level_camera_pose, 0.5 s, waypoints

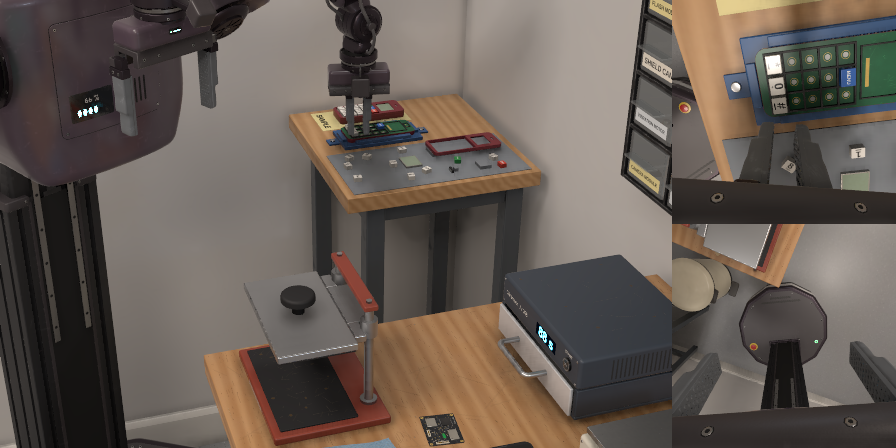R -207 523 1268, 0 100 0, -71 0 -71, 110. L 35 838 1942, 0 100 0, 100 0 8, 17. Base. Camera 880, 0 47 88, 100 1 0
R448631567500600500429500429110 L509709736500600500600500508017 B500500500

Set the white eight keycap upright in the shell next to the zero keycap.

L513713724500600500591500458021
